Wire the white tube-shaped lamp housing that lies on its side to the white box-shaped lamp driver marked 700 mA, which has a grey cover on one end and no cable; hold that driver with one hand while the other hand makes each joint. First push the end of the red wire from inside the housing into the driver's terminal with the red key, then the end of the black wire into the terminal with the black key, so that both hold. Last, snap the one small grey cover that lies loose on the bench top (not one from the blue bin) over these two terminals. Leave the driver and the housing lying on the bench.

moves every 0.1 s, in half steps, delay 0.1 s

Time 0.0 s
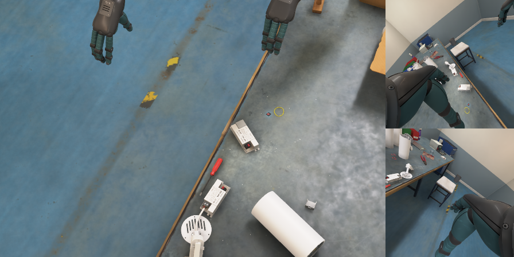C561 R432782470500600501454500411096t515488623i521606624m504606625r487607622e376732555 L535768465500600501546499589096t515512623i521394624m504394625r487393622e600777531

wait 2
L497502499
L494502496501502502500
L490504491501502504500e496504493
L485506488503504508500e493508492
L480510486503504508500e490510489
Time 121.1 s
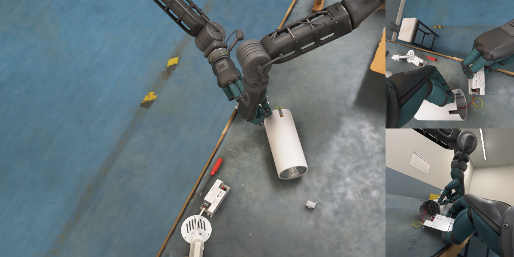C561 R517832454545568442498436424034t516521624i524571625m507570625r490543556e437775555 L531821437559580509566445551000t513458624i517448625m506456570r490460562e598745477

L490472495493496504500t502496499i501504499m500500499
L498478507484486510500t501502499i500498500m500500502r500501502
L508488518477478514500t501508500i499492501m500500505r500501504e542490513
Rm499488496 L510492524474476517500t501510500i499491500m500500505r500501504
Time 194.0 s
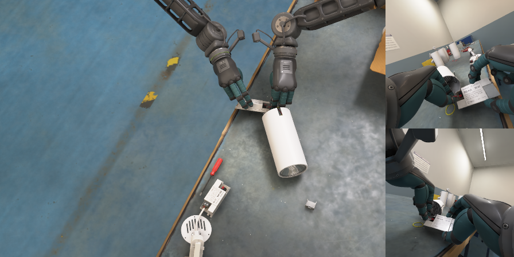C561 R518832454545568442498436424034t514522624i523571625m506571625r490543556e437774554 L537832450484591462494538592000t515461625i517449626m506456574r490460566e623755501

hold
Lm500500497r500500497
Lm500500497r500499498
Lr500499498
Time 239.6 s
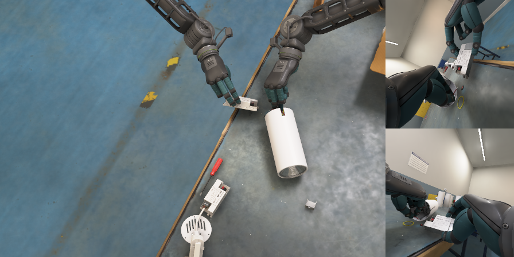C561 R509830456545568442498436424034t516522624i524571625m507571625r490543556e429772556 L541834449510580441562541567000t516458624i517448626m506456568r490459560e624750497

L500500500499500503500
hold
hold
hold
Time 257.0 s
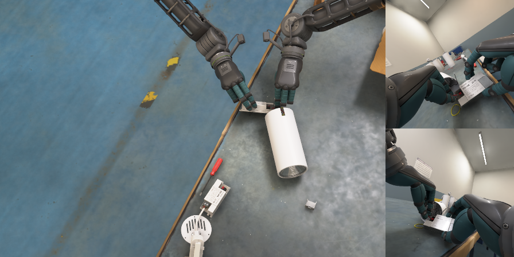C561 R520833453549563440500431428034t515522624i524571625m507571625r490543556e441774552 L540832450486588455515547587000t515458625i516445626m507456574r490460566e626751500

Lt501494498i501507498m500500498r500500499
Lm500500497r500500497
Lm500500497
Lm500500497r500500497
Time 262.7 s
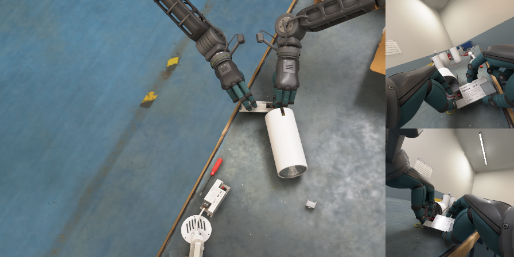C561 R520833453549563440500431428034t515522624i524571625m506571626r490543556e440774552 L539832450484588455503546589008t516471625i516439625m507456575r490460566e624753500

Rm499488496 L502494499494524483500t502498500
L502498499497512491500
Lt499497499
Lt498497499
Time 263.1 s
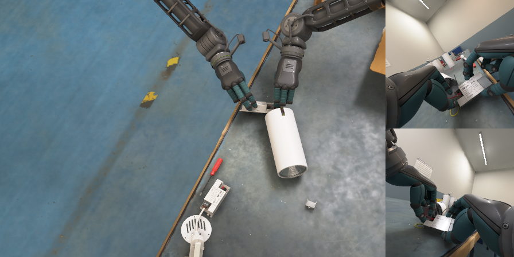C561 R520833453549563440500431428034t516522624i524571625m506571625r490543556e440774552 L540832450486588455516547587007t517470625i516439625m507456575r490460566e626751500

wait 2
L502500499500498500500
L504502499502496499500
L504504499503494501500
L504504499501494502500
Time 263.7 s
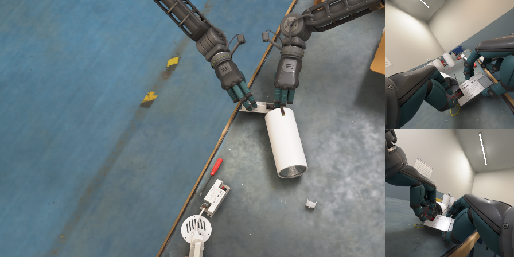C561 R520833453549563440500431428034t516522624i524571625m506571625r490543556e440774552 L540832450487588455515547587004t515467624i516439625m507456575r490460566e626751500

hold
Rt503528491 L502500499
hold
Lt500495500i501504500
hold
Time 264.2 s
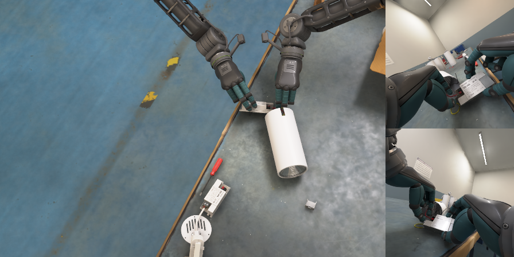C561 R520833453549563440500431428034t516522624i524571625m506571625r490543556e440774552 L540832450487588455512547588004t515467624i516439625m507456575r490460566e625752500

hold
Lt500496500i500504500
Lt500496500i500504500
Lt499496500
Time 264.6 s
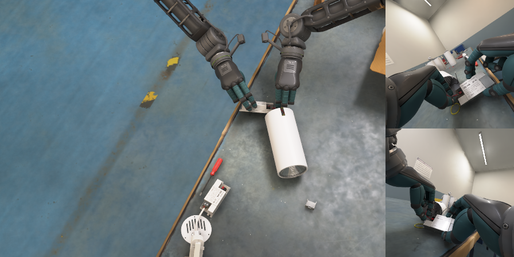C561 R520833453549563440500431428034t516522624i524571625m506571625r490543556e440774552 L540832450487588455512547588000t516462624i516444625m507456575r490460566e626752500

Rt502529491m500487495 Lt499495500i500504500
Lt500494500i501505500
Lt500494500i501505499
Lt500494499i501507498
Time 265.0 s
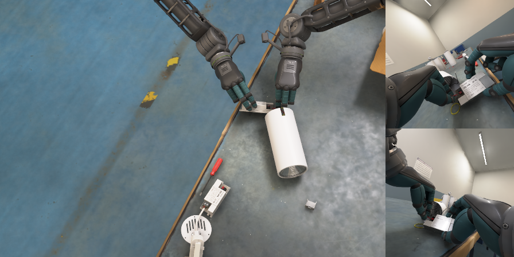C561 R520833453549563440500431428034t516522624i524571625m507571625r490543556e440774552 L540832450487588455512547587000t515459625i516447626m507456575r490460566e626752500

Lt501494497m500500499r500500499
Lt501491497i501507497m500500497r500500497
hold
Lm500500497r500500497
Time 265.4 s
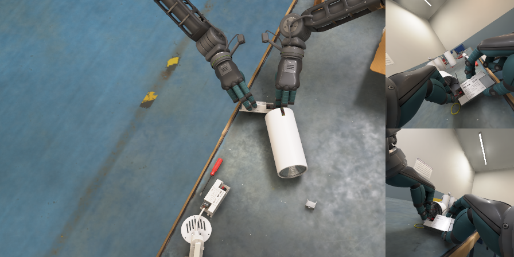C561 R520833453549563440500431428034t515522624i524571625m507571625r490543556e440774552 L541832450487588455512547587000t515459625i517450625m507456574r490460565e626752500

R500500500 Lm500500497r500499498
Lm500500497r500499498
Lr500499498
hold
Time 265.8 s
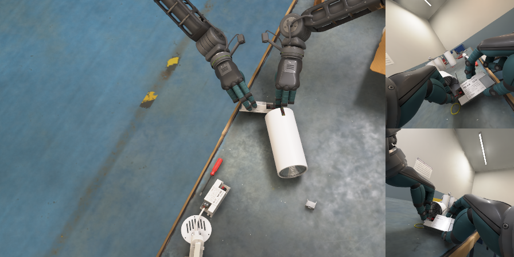C561 R520833453549563440500431428034t515522624i524571625m507571625r490543556e440774552 L540832450487588455512547587000t514460626i517451625m507456569r490459561e626752500

Lm500500499
hold
L499504496
L496508493
hold
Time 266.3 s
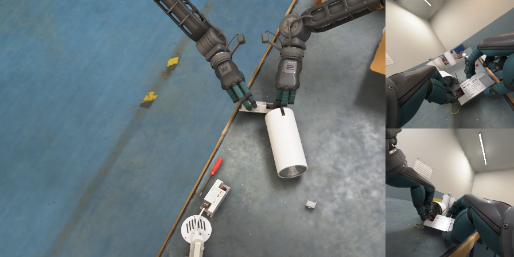C561 R520833453549563440500431428034t515522624i524571625m507571625r490543556e440774552 L540833449487588455512547587000t514460626i517452625m507456568r490459561e625752500

L496502499
L496500501
hold
hold
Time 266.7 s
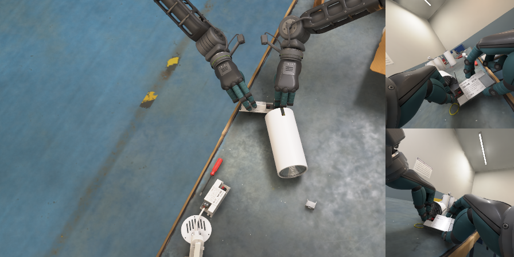C561 R520833453549563440500431428034t515522624i524571625m507571625r490543556e440774552 L540833449487588455512547587000t513460626i517452624m507456568r490459561e625753500

hold
L492498501e491500492
L484498501
L478498503
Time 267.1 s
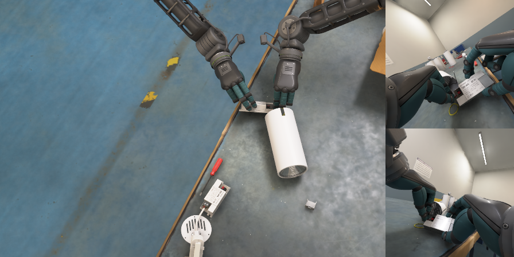C561 R520833453549563440500431428034t515522624i524571625m507571625r490543556e440774552 L538833449487588454512547587000t511459625i517454624m507456568r490459561e624753499

L480500503
L484500503
Rt504530490i499484496
L501500502
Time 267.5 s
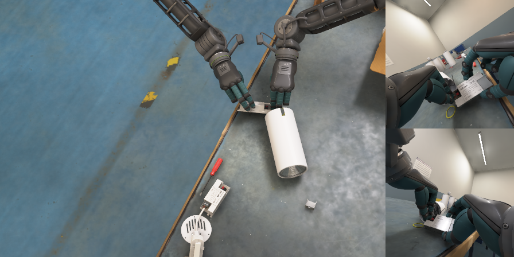C561 R519833453548563439500431428034t515522624i524571625m506570625r490543556e440774552 L537833449488588454512547587000t510459625i517453624m507456568r490459561e622754499

L511500501
L513502500
hold
hold
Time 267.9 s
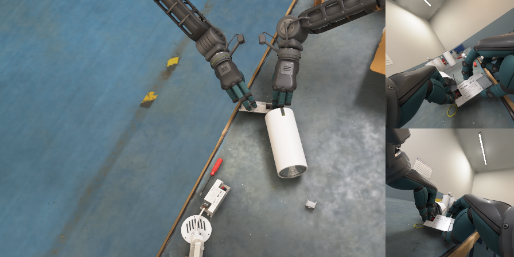C561 R520833453549563440500431428034t516522624i524571625m507571625r490543556e440774552 L539833449487588455512547587000t510460625i517453624m507456568r490459561e624753499

hold
hold
hold
L502500499
hold
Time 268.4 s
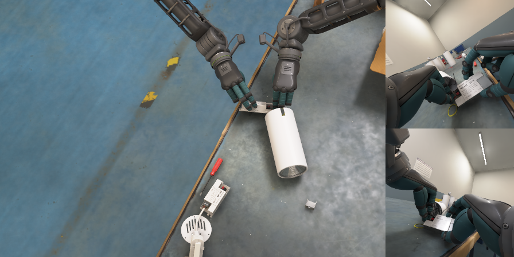C561 R520833453549563440500431428034t516522624i524571625m507571625r490543556e440774552 L539833449487588455512547587000t510460625i517453624m507456568r490459561e624753499

L502500499
hold
hold
hold
hold
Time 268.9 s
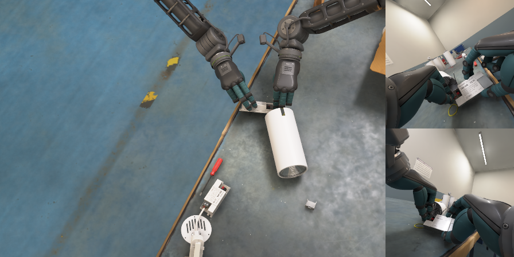C561 R520833453549563440500431428034t516522624i525571625m507571625r490543556e440774552 L539833449487588455512547587000t510460625i517453624m507456568r490459561e624753499

hold
hold
hold
hold
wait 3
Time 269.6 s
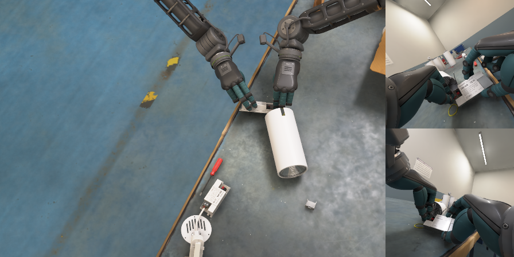C561 R520833453549563440500431428034t516522624i525571625m507571625r490543556e440774552 L539833449487588455512547587000t510460625i517453624m507456568r490459561e624753499

hold
hold
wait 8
L504500501
L509498501
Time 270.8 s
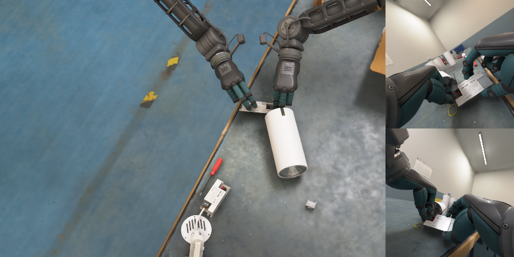C561 R520833453549563440500431428034t516522624i525571625m507571625r490543556e440774552 L539833449487588455512547587000t510460625i517453624m507456568r490459561e624753499

L509498501
hold
hold
hold
hold
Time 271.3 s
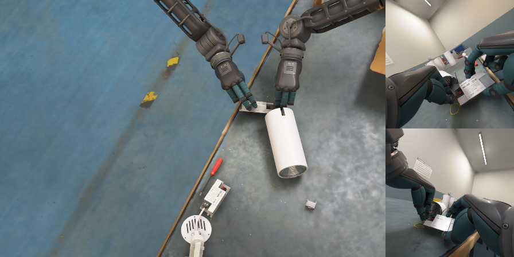C561 R520833453549563440500431428034t516522624i525571625m507571625r490543556e440774552 L540833449487588455512547587000t510460625i517453624m507456568r490459561e625752500

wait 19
L501498502
L501498504t505494499i500499500m500500501r500500501
L501500508497496503500t505501499i499492501m500500504r500501504
L501502510494492506500t505506499i498484502m500500506r500501505
Lt505506499
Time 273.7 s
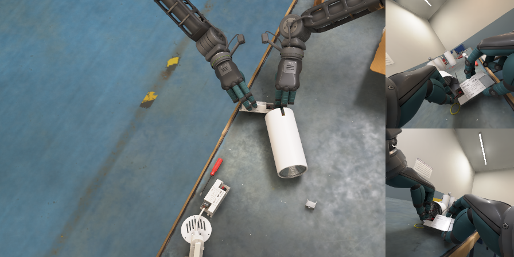C561 R520833453549563440500431428034t516522624i525571625m507571625r490543556e440774552 L540833450487587453510548587000t511461625i517451625m507456570r490459563e625753500

Li499491500r500500502
hold
Lt500501500
Rt502530491i497484496
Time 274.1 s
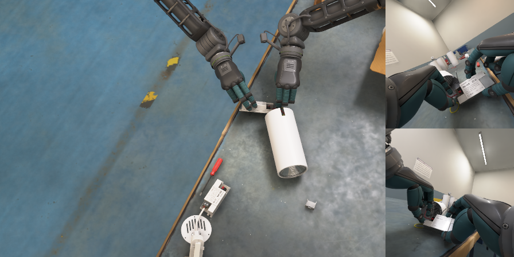C561 R520833453549563440500431428034t516522624i525571625m507571625r490543556e440774552 L540833450486587452508550587003t515466625i516439626m507456574r490460566e624753500

hold
hold
L500502500504494505500
L501502497506488511500
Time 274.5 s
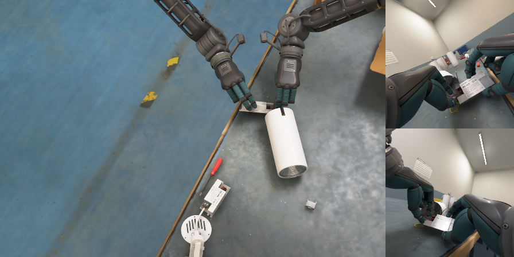C561 R520833453549563440500431428034t516522624i523571625m507571625r490543556e440774552 L540833451486587452508549587003t515467625i516439626m507456574r490460566e624753500

L501502496509486514500
L501504496508486512500
Rt502529491 L499502498505490509500
hold
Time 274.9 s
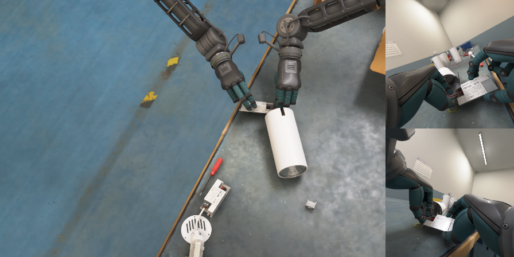C561 R520833453549563440500431428034t515522624i523571625m507571625r490543556e440774552 L540834450483588455495545589003t515467625i516439626m507456574r490460566e624755501

hold
Lt500495500i501506500
hold
Lt500495500i501506500
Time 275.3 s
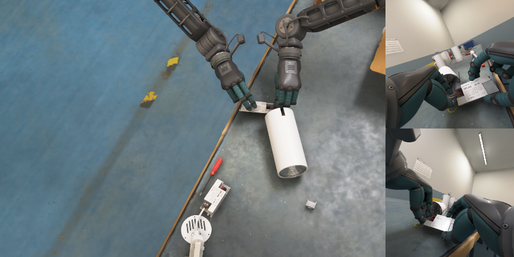C561 R520833453549563440500431428034t515522624i523571625m507571625r490543556e440774552 L540834450483588455494544589001t515465625i516442626m507456574r490460566e624755501

Lt500495500i501506500
Lt499495500i500506499
Lt499495500i500506499
Lt500493499i500506498
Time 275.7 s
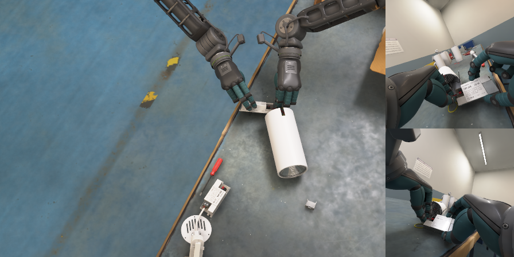C561 R520833453549563440500431428034t515522624i523571625m507571625r490543556e440774552 L540834450483588455494544589000t515460625i517447626m507456574r490460566e624755501

Li500502499
Lt501495498i501504499
Lt501492498i501506498m500500498r500500498
Lm500500497r500500497
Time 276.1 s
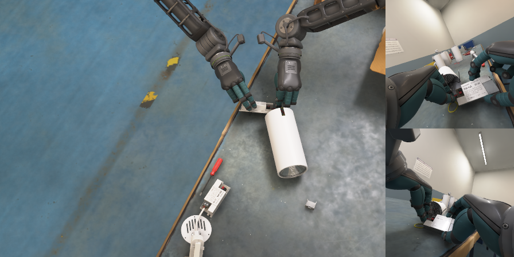C561 R520833453549563440500431428034t515522624i523571625m507571625r490543556e440774552 L540834450483588455494544589000t514459625i517449625m507456574r490460566e624755501

hold
Lm500500497r500500497
Lm500500497r500499498
L498500501
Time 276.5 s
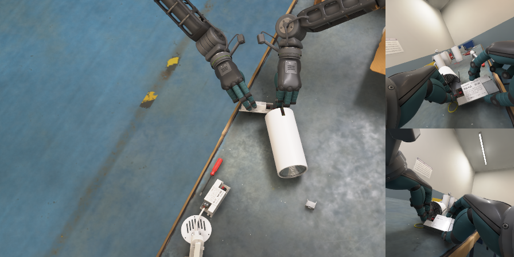C561 R520833453549563440500431428034t515522624i523571625m507571625r490543556e440774552 L540834450483588455494544589000t514457625i517448626m507456570r490459562e624755501

hold
Lr500500499
hold
hold
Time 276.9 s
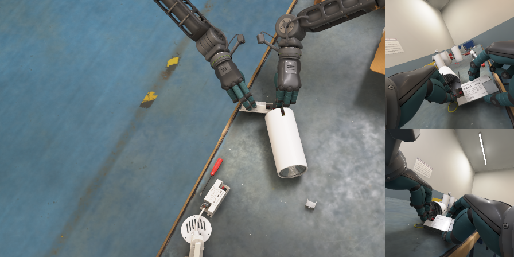C561 R520833453549563440500431428034t515522624i523571625m507571625r490543556e440774552 L540834450483588455494544589000t514457625i517449626m507456569r490459561e624755501

L498498501504488505500
L498500501510474509500
L498500501510466511500e480518496
L498500501510466511500
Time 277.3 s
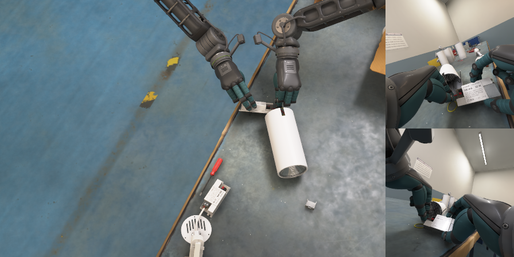C561 R520833453549563440500431428034t515522624i523571625m506571625r490543556e440774552 L540834450484589457482540590000t514457625i517448626m507456569r490459560e622756501

L500500500510466511500
L500500500510466511500
L500500500510466511500
L500500500510466511500
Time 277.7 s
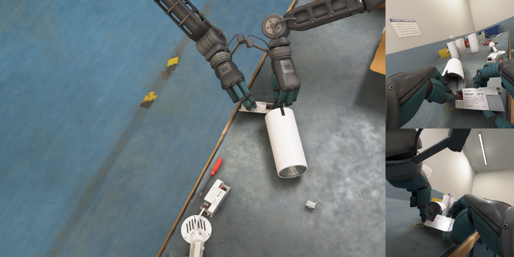C561 R520833453549563440500431428034t515522624i523571625m506571625r490543556e440774552 L540834450487591460456531584000t514457625i517448626m507456569r490459560e617761501

L500500500512466511500
L500500500510466511500
L500500500510466511500e478516497
L501500502510468511500
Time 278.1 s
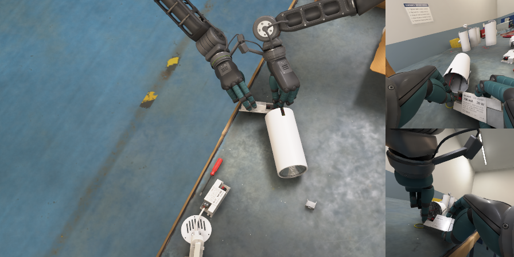C561 R520833453549563440500431428034t515522624i523571625m506571625r490543556e440774552 L540834450489592463438522575000t514457625i517448626m507456569r490459560e614764502

L500498500507478508500
hold
hold
hold
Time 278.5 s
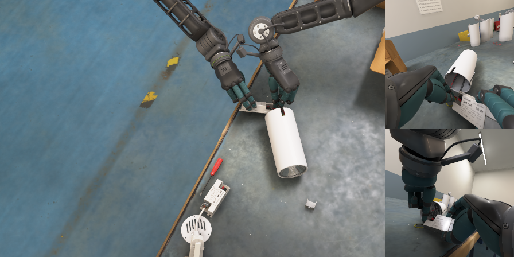C561 R520833453549563440500431428034t515522624i523571625m506571625r490543556e440774552 L540834451489593466428516567000t514457625i517449626m507456569r490459560e611766502

hold
L497500499
L496500499
hold
